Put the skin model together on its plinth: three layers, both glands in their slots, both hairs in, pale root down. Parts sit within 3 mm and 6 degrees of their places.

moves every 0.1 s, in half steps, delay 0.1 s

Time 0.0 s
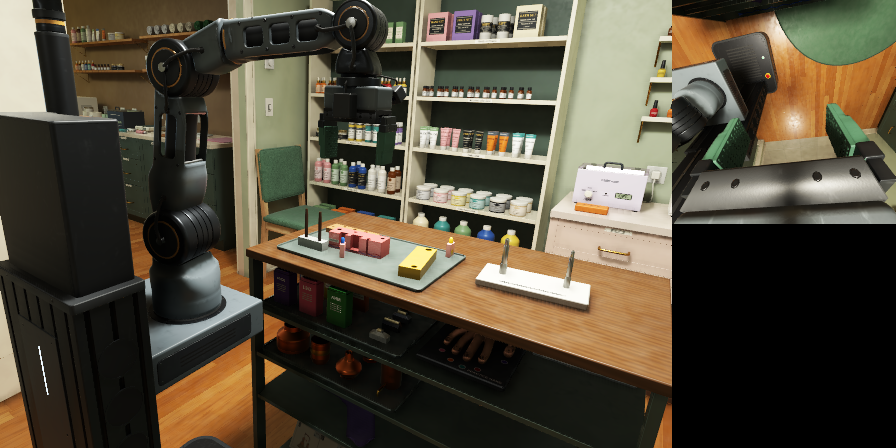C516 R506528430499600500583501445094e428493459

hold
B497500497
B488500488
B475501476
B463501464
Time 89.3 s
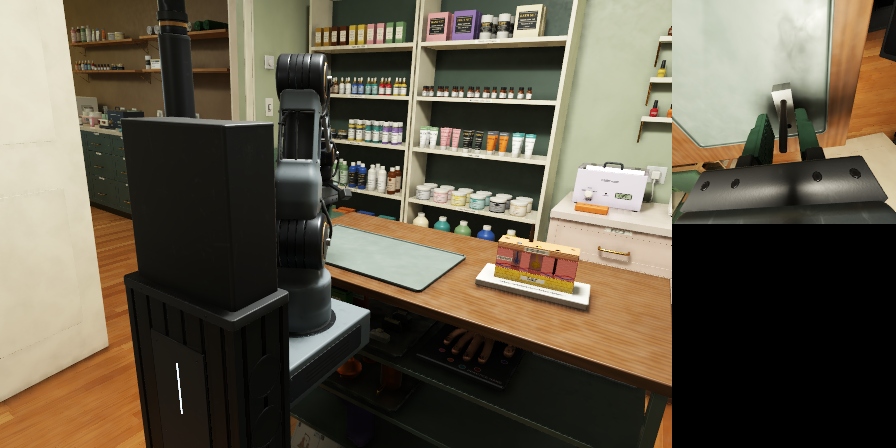C516 R487591546500600499441499419022e486496471

hold
hold
hold
hold
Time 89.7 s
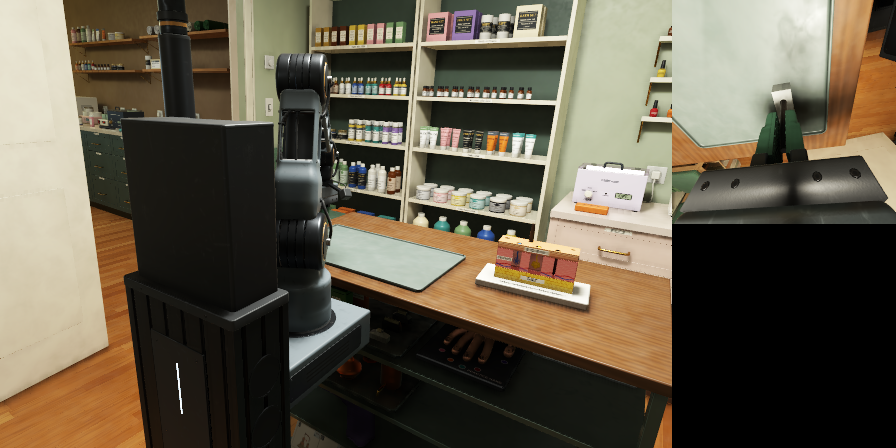C516 R487591546500600499441499419008e486496471

hold
R503476498
R509450495
R529442485
R554454475
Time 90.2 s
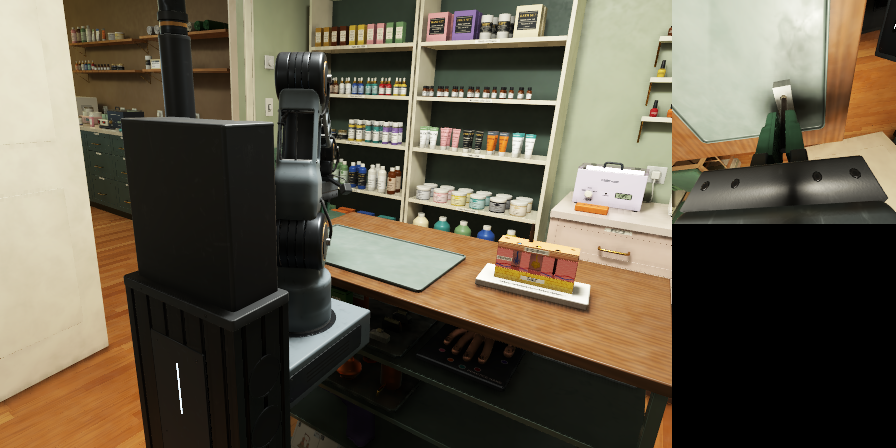C516 R488584545500600499441499419008e486495466

R578468466
R593478459500498500500
R601484453
R602486452499498498500
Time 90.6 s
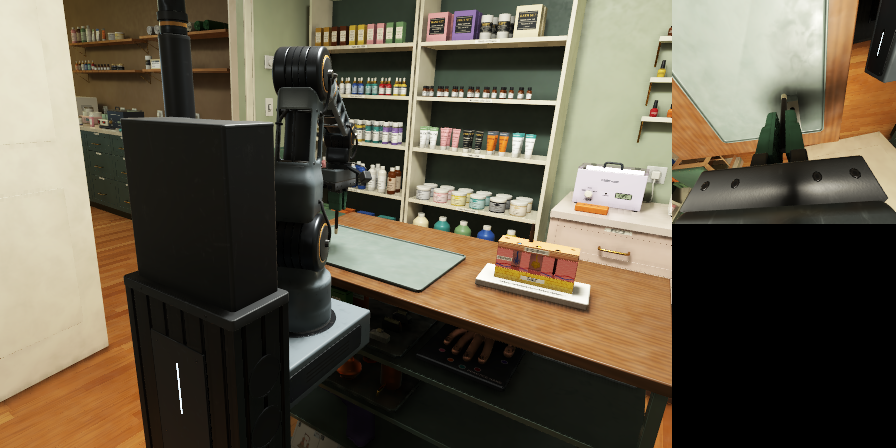C516 R504577538499600500441500419008e488493459

R604486453
R605486455499498498500
R605486452
R604488451497498500500
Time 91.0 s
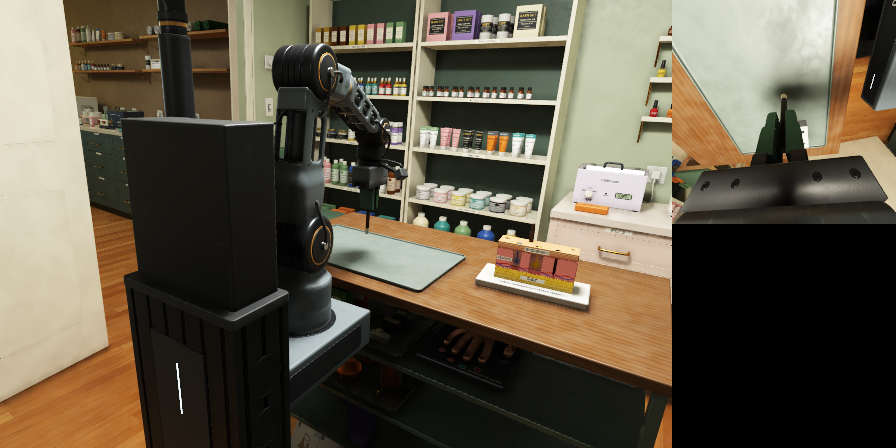C516 R522574530500600500442500418008e489493457

R604488453497496500500
R605488455
R604486453500498500500
R604488453500498500500
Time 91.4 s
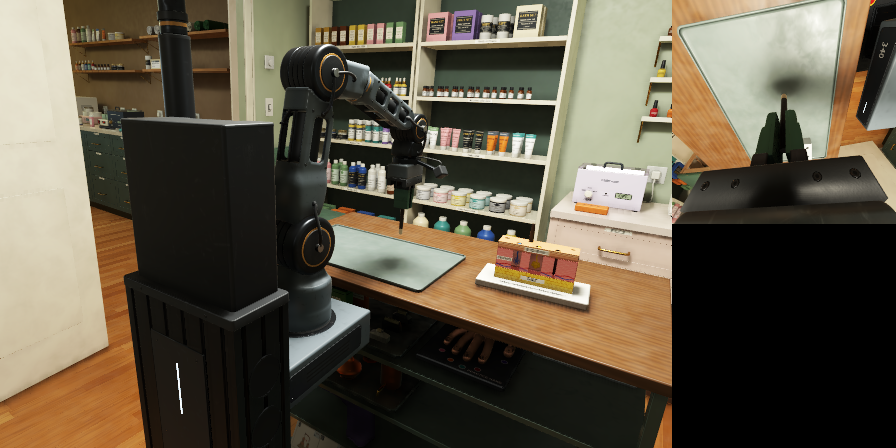C516 R546569519499600499444499417008e495494459

R604488453
R605488455499498498500
R605488455499496498500
R605488455
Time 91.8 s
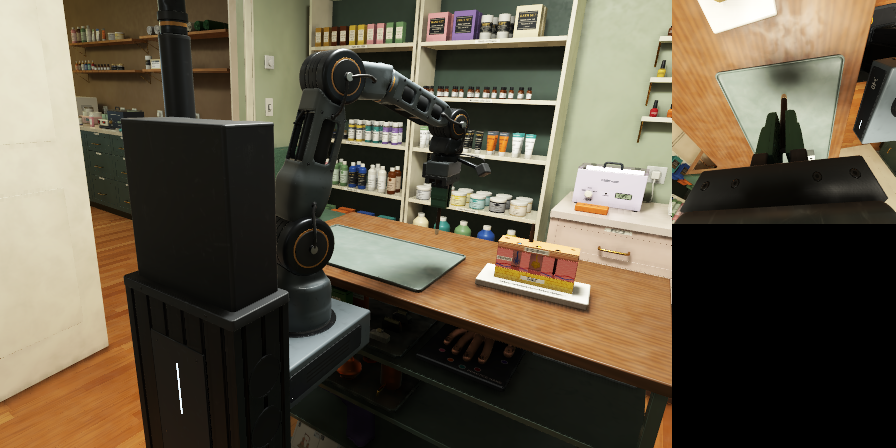C516 R567566509500600500445500416008e505496462

R603488456500498500500
R602486455500498500500
R604486453
R605486455
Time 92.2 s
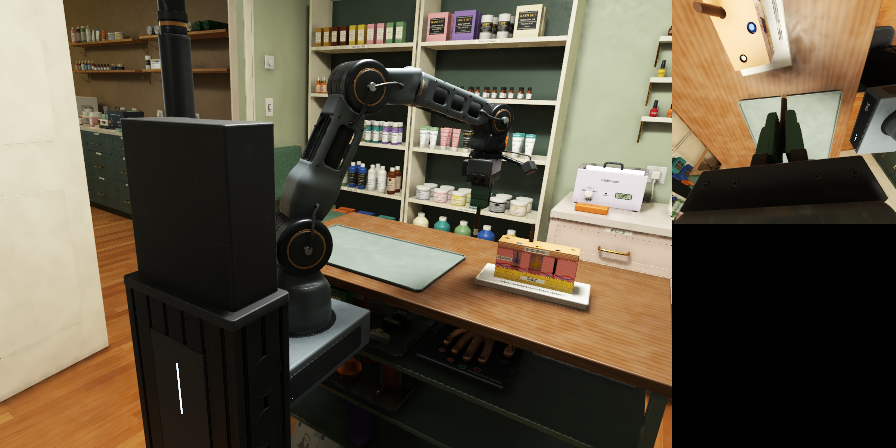C516 R588562499499600500446500416008e519502463

R605488455500498500500
R603488456
R602488457499498498500
R597492461
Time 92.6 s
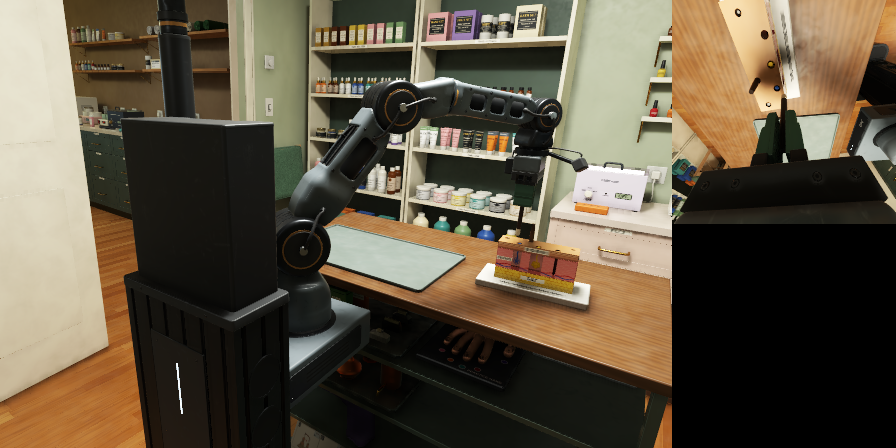C516 R609559490499600501447500415008e535513463

R585504468
R568516476
R543520489
R520516499
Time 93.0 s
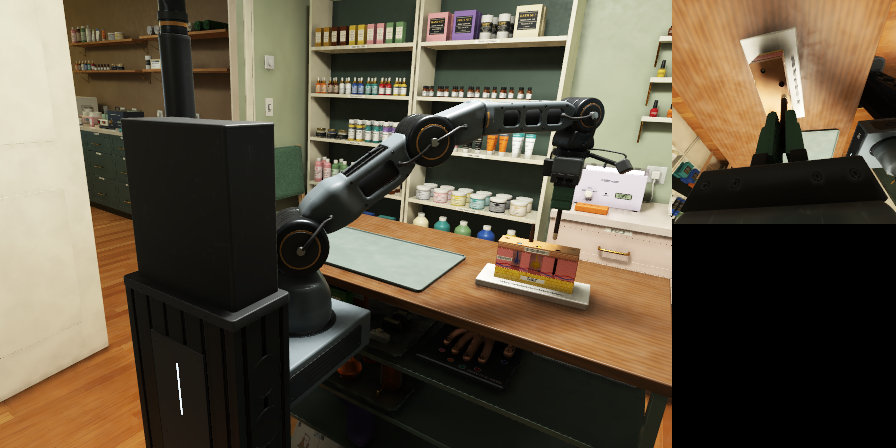C516 R624560483499600500448500415008e547526462

R509510505
R507508509
hold
R506504511
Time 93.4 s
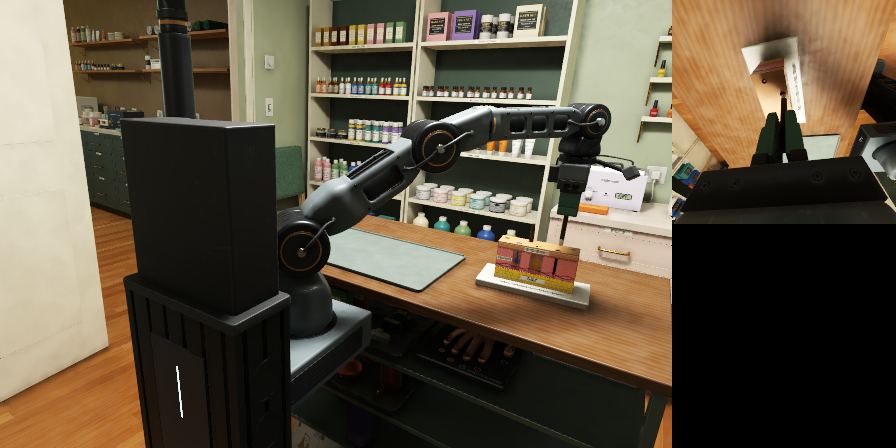C516 R625562482500600500448500415008e547526463

hold
R506502511
hold
hold
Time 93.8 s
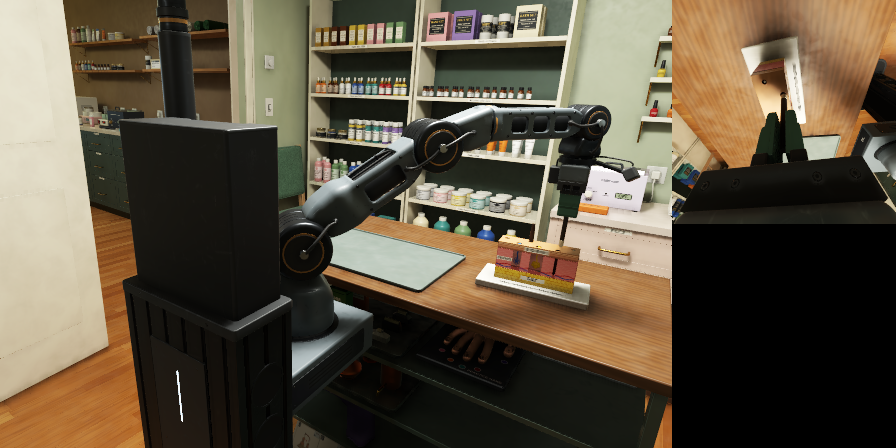C516 R625562482500600500448500415008e546525464

hold
R503502510
hold
hold
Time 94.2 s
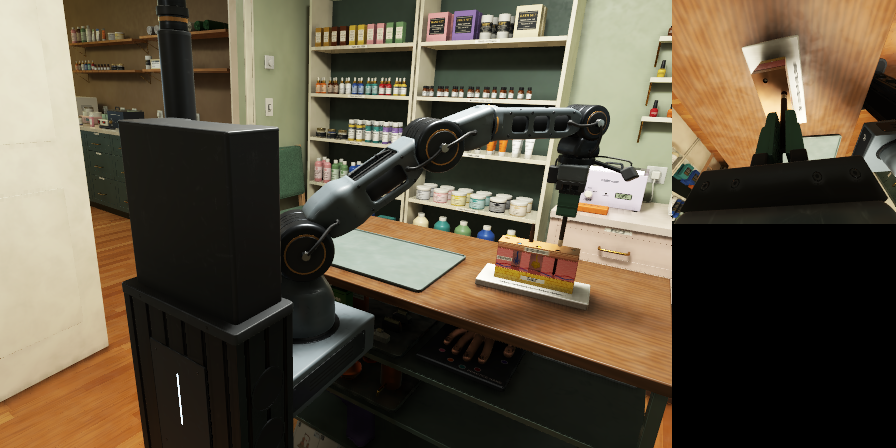C516 R624562483500600500448500415008e545524465

hold
hold
R506504501499500498500
R500508503495500497500
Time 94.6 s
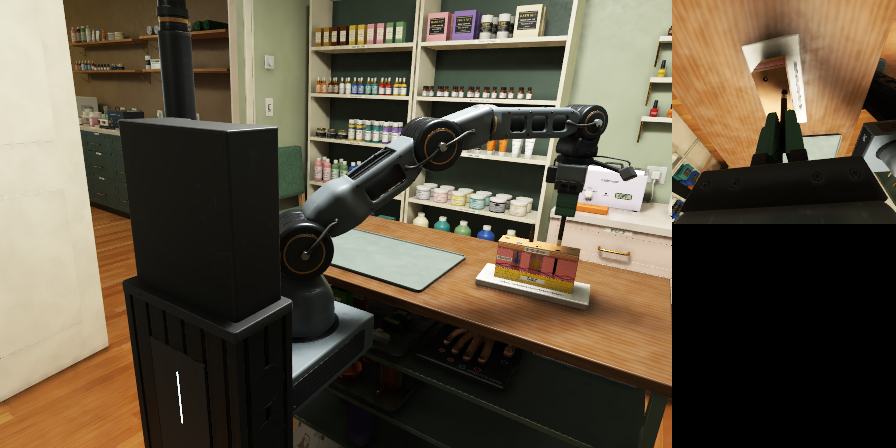C516 R624562483500600500448500415008e545524465

R501514504
R504520502
R507522502500500500500
R507518502
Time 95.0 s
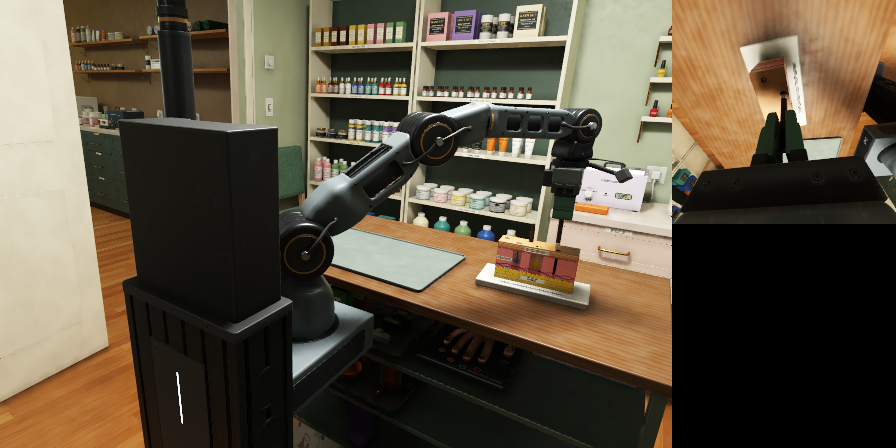C516 R623565484502600498448499415008e544522465

R505512503
hold
R505502503
hold
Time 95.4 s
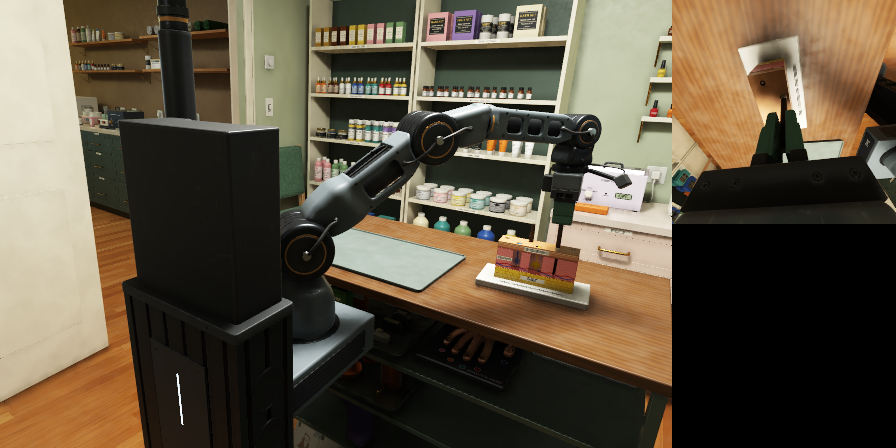C516 R623567483502600498448499415008e543522465

R507504502
R507518502
R504532502
R504542502
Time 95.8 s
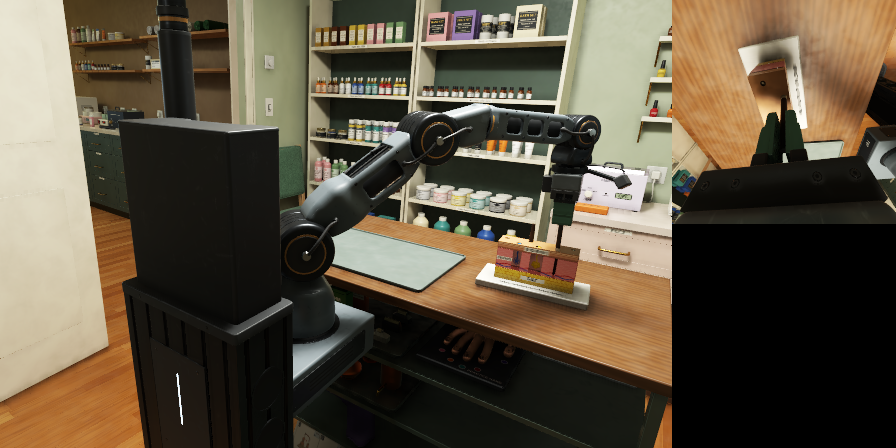C516 R623569483502600498448499415008e543522465

R506542501
R507542502
R504540502
R504530502
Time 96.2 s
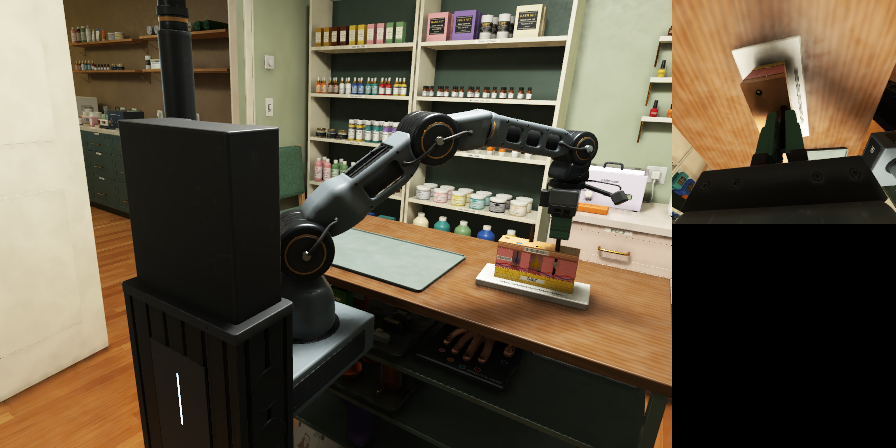C516 R623578483502600498448499415008e543522465

R504524502
hold
hold
R502506503
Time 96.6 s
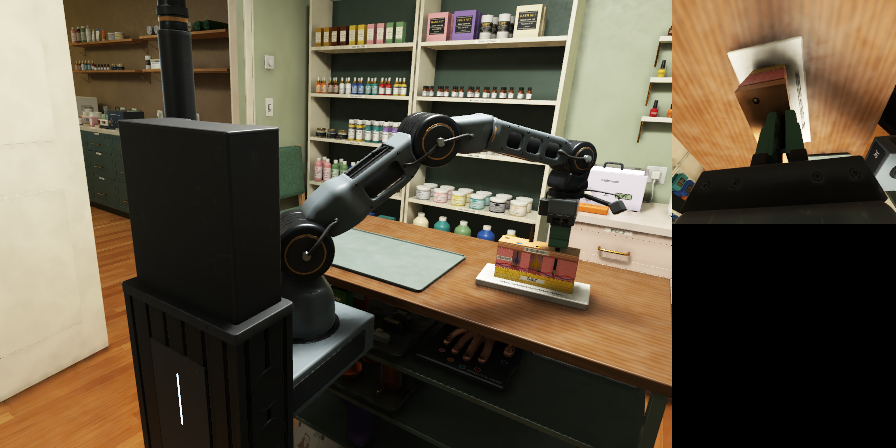C516 R623581483502600498448499415008e544522465

hold
R502504503498500501518
hold
hold
hold
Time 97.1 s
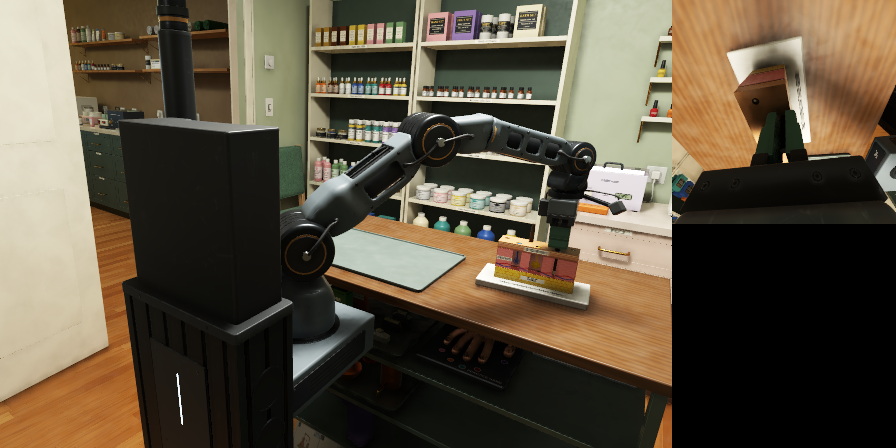C516 R623581483502600497448499415008e544522465

hold
hold
R506498501
R506484501
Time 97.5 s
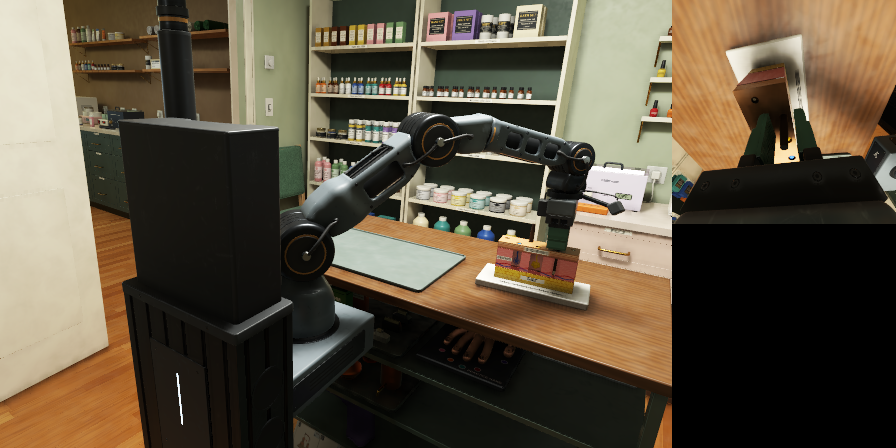C516 R623581483502600497448498415026e544522465

R506468501
R506458501
R504452502500500500512
R494442499
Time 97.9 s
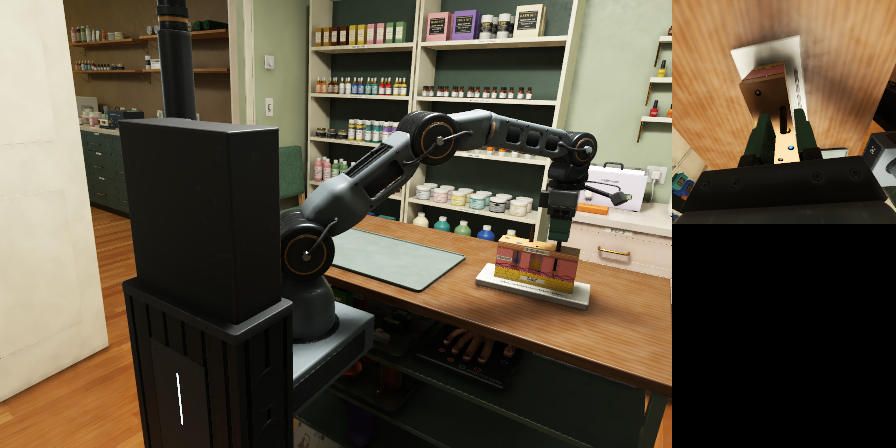C516 R623573483502600497448499415026e543521465

R482432494500500500524
R468436489
R459452487500500500534
R463472489
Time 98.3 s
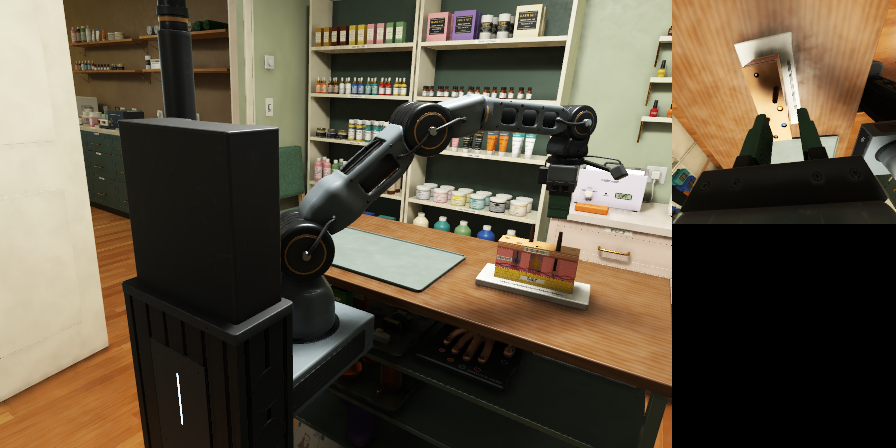C516 R617560481502600497448499415042e536513463

R475484491
R489496496
hold
hold
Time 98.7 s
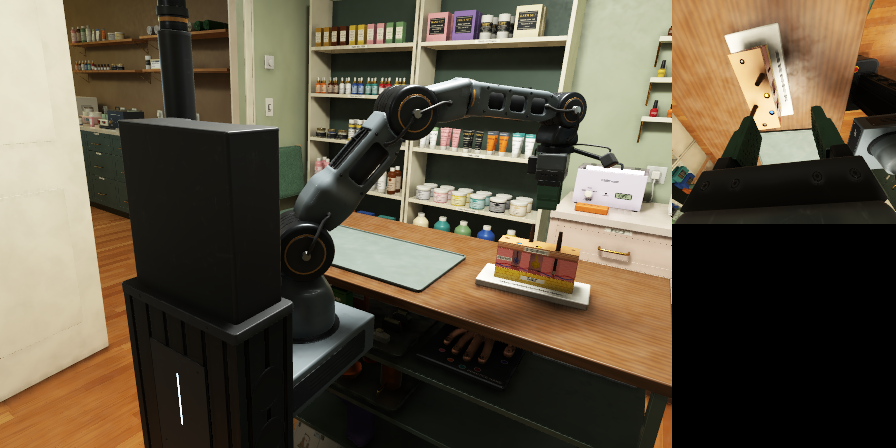C516 R612557480503600497448499415062e531510462

hold
hold
hold
hold
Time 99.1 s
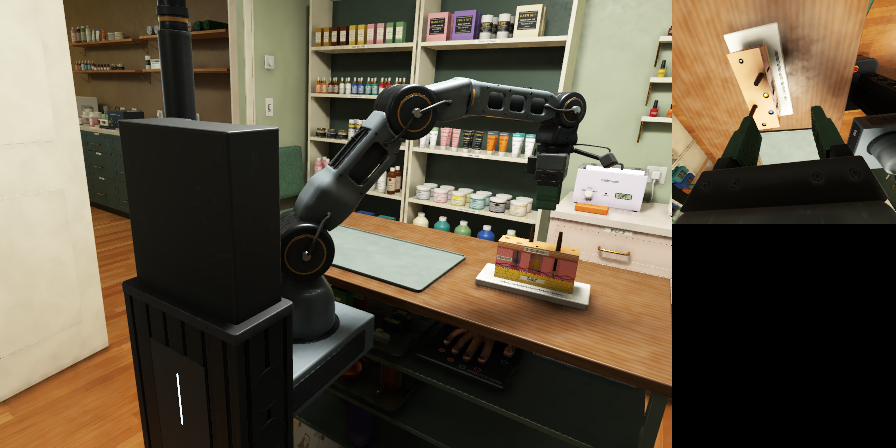C516 R612557480502600497448499415062e532510462

hold
hold
hold
hold
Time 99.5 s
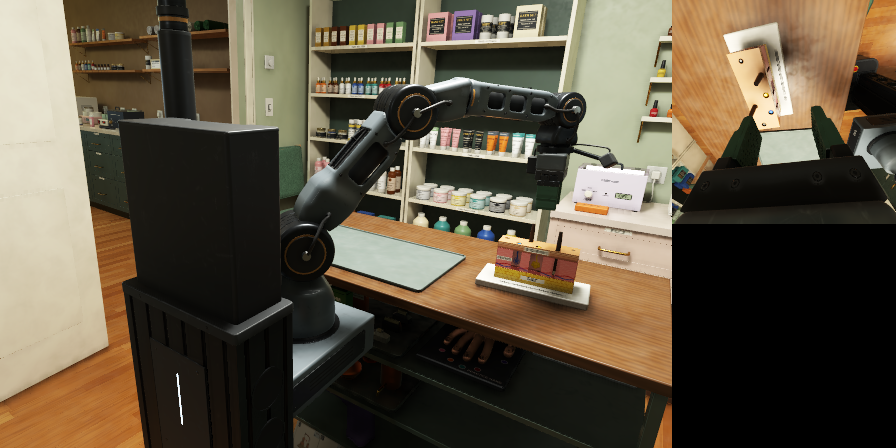C516 R612557480502600497448499415062e532510462

done
